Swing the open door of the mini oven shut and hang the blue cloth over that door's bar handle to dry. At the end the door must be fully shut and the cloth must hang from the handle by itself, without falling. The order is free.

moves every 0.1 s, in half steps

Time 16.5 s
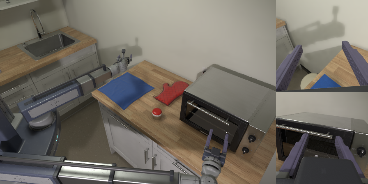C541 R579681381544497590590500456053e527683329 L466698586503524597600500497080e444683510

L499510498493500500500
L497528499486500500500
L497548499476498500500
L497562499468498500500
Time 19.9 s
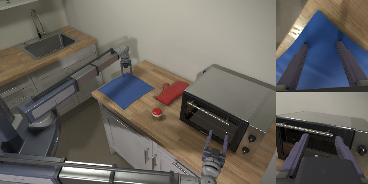C541 R579683382544497590590500456053e527685329 L465748586500600500600500499058e450685566

R499506498 L500506500
R499506498 L500506500
R498508497 L499506498
R498508497 L499508498
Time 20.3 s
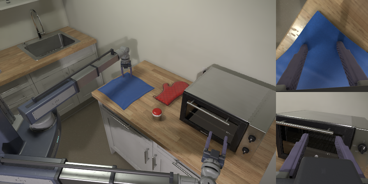C541 R579685381544497590590500456053e527687329 L465749586500600500600500499058e450687566

R500496500e500500500 L499498498e500500500
hold
L500498500
hold
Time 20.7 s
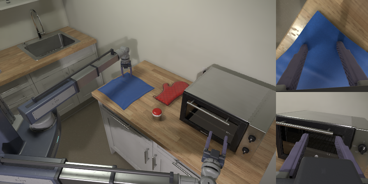C541 R579685382544497590590500456053e527686329 L465749586500600500600500499058e450686566

R499498498
L500498500500500500497
hold
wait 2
L500498500500500500497
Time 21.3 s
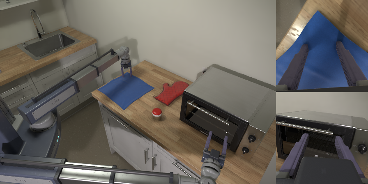C541 R579685381544497590590500456053e527686329 L465749586500600500600500499056e450686566

hold
L500498500500500500497
hold
L498498501500500500497
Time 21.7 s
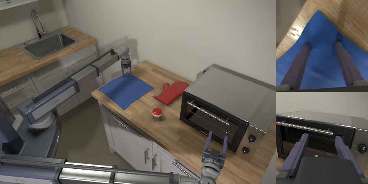C541 R579685381544497590590500456053e527686329 L465749586500600500600500499050e450686566

hold
L500498500500500500497
hold
L500498500500500500497
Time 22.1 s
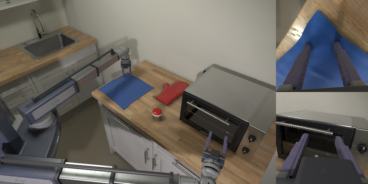C541 R579685381544497590590500456053e527686329 L465749586500600500600500499045e450686566

hold
L498498501500500500497
hold
L498498501500500500497
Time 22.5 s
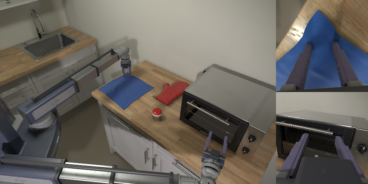C541 R579685381544497590590500456053e527686329 L465749586500600500600500499040e450686566

hold
L500498500500500500497
hold
L500498500500500500497
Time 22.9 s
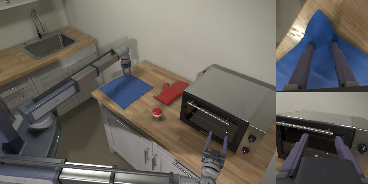C541 R579685381544497590590500456053e527686329 L465749586500600500600500499035e450686566

hold
L499498498500500500497
hold
L500498500500500500497
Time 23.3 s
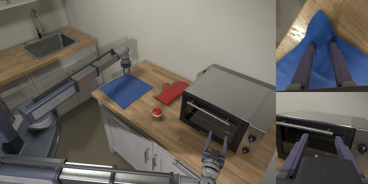C541 R579685381544497590590500456053e527686329 L465749586500600500600500499030e450686566

hold
L500498500500500500497
hold
L498498501500500500497
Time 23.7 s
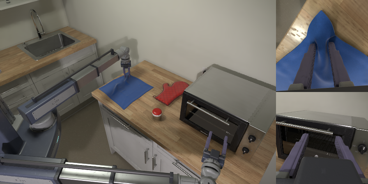C541 R579685381544497590590500456053e527686329 L465749586500600500600500499025e450686566

hold
L498498501500500500497
hold
L500498500500500500497
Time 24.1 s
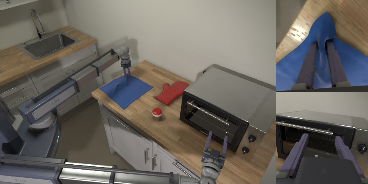C541 R579685381544497590590500456053e527686329 L465749586500600500600500499020e450686566

hold
L500498500500500500497
hold
L499498498500500500497
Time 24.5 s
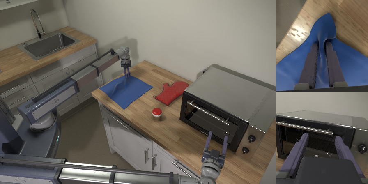C541 R579685381544497590590500456053e527686329 L465749586500600500600500499015e450686566

hold
L500498500500500500497
hold
L498498501500500500497
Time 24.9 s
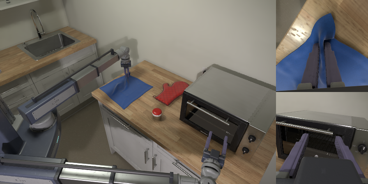C541 R579685381544497590590500456053e527686329 L465749586500600500600500499010e450686566

hold
hold
hold
L500498500507500500500
L501496497517500500500
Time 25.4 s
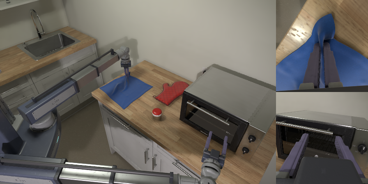C541 R579685381544497590590500456053e527686329 L465749586500600501600500499006e450686565

L501492494529500500500
L503488491536500500500
L505482487539502500500
L504474485540502499500
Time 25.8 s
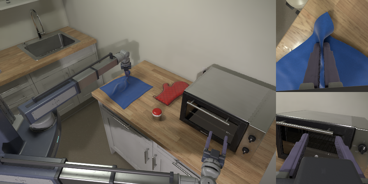C541 R580685382544497590590500456053e527686329 L466747584500597525600500499006e449686550

L505468482540502499500
L507464481539502500500
L508458480539504500490
L509452477540504499500
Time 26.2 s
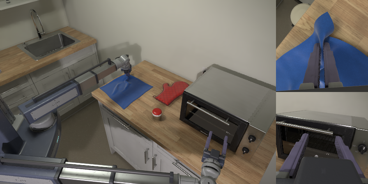C541 R579685382544497590590500456053e527686329 L468740580502586551600500497006e449686531

L508446473539504497500
L510444469539504497500
L512440465539504497500
L513434462539506497500
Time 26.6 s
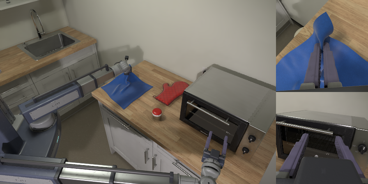C541 R579685382544497590590500456053e527686329 L470729574505568573600500494005e447686512

L512432458539506497500
L513428455539506497500
L514424452539508497500
L514422449539508497500
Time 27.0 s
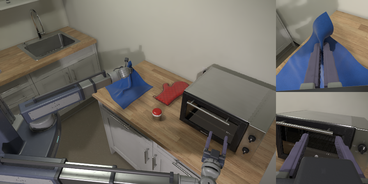C541 R579685382544497590590500456053e527686329 L473715564510545589599500489005e445686495

L515420444538508496500
L515418439539510493500
L514416435539510493500
L513414431539510493500
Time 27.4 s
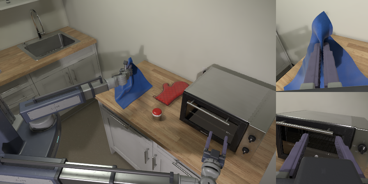C541 R579685381544497590590500456053e527686329 L476698552518519597598500482005e442686480

L514414425539512493500
L515416422536512493500
L516418417536514493500
L517422414535514491500
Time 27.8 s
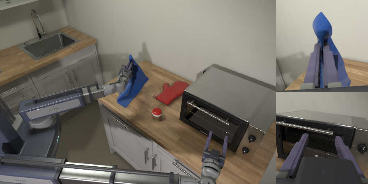C541 R579685381544497590590500456053e527686329 L479681535526492596596500473005e439686466

L518426408532516490500
L521432403529518490500
L523440402528520491500
L525444401525520490500
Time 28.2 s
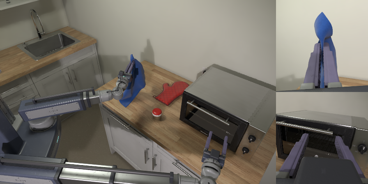C541 R579685381544497590590500456053e527686329 L484668514537470588592500461005e436686454

L526448400522522490500
L529452396519524489500
L530456395519526489500
L532460394518526490500
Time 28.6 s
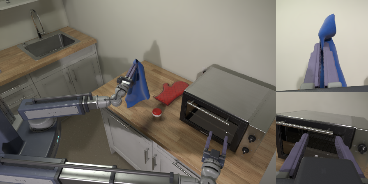C541 R579685381544497590590500456053e527686329 L490658492547455576585499447005e435686442

L535466394513526491500
L537472395512528492500
L541482397508528494500
L546490396503526498500
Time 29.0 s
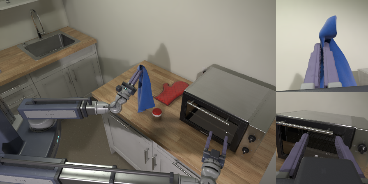C541 R579685381544497590590500456053e527686329 L497653469558447562573500431005e436686432

L551502400498524501500
L558512403496524505500
L561522408492522510500
L563528411492522513500
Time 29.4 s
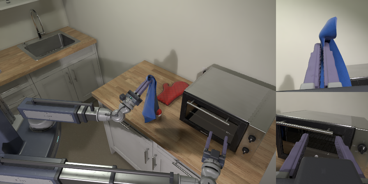C541 R579685381544497590590500456053e527686329 L509656448569451553561500420005e441686419

L564534413491522516500
L566540416488520518500
L566546419487520521500
L567550421489520522500
